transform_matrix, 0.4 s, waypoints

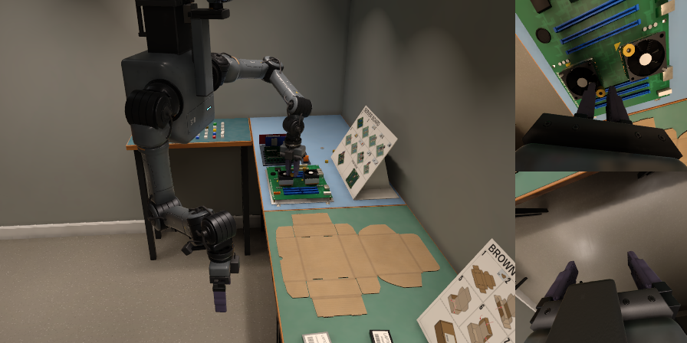R 313 -447 99, 0 0 -100, 24 -97 0, 94. L 336 324 86, 0 0 -100, 98 -20 0, 23. Base. Camera 656 -1265 897, -25 86 -45, 96 28 -1
right matrix: 0.971 0.239 0.003 0.313 0.239 -0.971 -0.004 -0.447 0.002 0.004 -1.000 0.099; gripper: 0.094
left matrix: 0.195 0.981 0.005 0.336 0.981 -0.195 -0.001 0.324 0.000 0.005 -1.000 0.086; gripper: 0.023
base: 0.000 0.000 0.000

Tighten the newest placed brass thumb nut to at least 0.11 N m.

left matrix: -0.642 0.767 -0.002 0.335 0.767 0.642 0.001 0.324 0.002 -0.001 -1.000 0.086
